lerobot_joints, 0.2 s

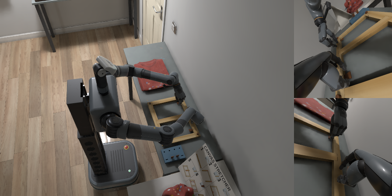R joints 79 36 -93 69 114 -33 -31, 669 -28 44, 0 0 -100, 42 91 0, 9, tips 16 28 125, 25 62 125, 6 44 75, -13 40 66. L joints 31 42 -32 91 72 -61 -43, 617 168 32, 12 1 -99, -34 94 -3, 16, tips 17 -23 124, 25 -67 125, 6 -44 66, -13 -43 58. Torso joints 662. Base. Camera 133 -909 1575, 12 60 -79, 98 -18 2
{"right_j1.pos": 78.8, "right_j2.pos": 36.3, "right_j3.pos": -92.5, "right_j4.pos": 69.0, "right_j5.pos": 113.7, "right_j6.pos": -33.2, "right_j7.pos": -31.2, "right_grip.pos": 9, "right_thumb_x.pos": 16.0, "right_thumb_y.pos": 28.0, "right_thumb_z.pos": 124.5, "right_index_x.pos": 24.9, "right_index_y.pos": 62.1, "right_index_z.pos": 125.0, "right_middle_x.pos": 5.6, "right_middle_y.pos": 44.0, "right_middle_z.pos": 74.7, "right_ring_x.pos": -13.1, "right_ring_y.pos": 40.2, "right_ring_z.pos": 66.4, "left_j1.pos": 31.0, "left_j2.pos": 41.9, "left_j3.pos": -32.3, "left_j4.pos": 90.6, "left_j5.pos": 71.6, "left_j6.pos": -61.3, "left_j7.pos": -43.3, "left_grip.pos": 16, "left_thumb_x.pos": 17.4, "left_thumb_y.pos": -23.3, "left_thumb_z.pos": 123.8, "left_index_x.pos": 25.3, "left_index_y.pos": -66.7, "left_index_z.pos": 124.9, "left_middle_x.pos": 5.6, "left_middle_y.pos": -44.4, "left_middle_z.pos": 65.6, "left_ring_x.pos": -13.5, "left_ring_y.pos": -42.5, "left_ring_z.pos": 58.0, "t1.pos": 662.2, "forward.pos": 0.0, "left.pos": 0.0, "turn_left.pos": 0.0}

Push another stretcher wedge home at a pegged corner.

{"right_j1.pos": 81.5, "right_j2.pos": 42.2, "right_j3.pos": -93.2, "right_j4.pos": 77.0, "right_j5.pos": 112.7, "right_j6.pos": -33.2, "right_j7.pos": -27.4, "right_grip.pos": 9, "right_thumb_x.pos": 16.6, "right_thumb_y.pos": 28.3, "right_thumb_z.pos": 124.0, "right_index_x.pos": 24.7, "right_index_y.pos": 62.2, "right_index_z.pos": 125.1, "right_middle_x.pos": 5.6, "right_middle_y.pos": 44.0, "right_middle_z.pos": 74.8, "right_ring_x.pos": -13.2, "right_ring_y.pos": 40.2, "right_ring_z.pos": 66.6, "left_j1.pos": 28.4, "left_j2.pos": 45.1, "left_j3.pos": -31.3, "left_j4.pos": 100.9, "left_j5.pos": 67.6, "left_j6.pos": -62.0, "left_j7.pos": -36.5, "left_grip.pos": 20, "left_thumb_x.pos": 17.4, "left_thumb_y.pos": -22.0, "left_thumb_z.pos": 123.8, "left_index_x.pos": 26.2, "left_index_y.pos": -70.3, "left_index_z.pos": 124.9, "left_middle_x.pos": 5.6, "left_middle_y.pos": -44.6, "left_middle_z.pos": 71.6, "left_ring_x.pos": -13.5, "left_ring_y.pos": -41.6, "left_ring_z.pos": 63.0, "t1.pos": 662.3, "forward.pos": 0.0, "left.pos": 0.0, "turn_left.pos": 0.0}
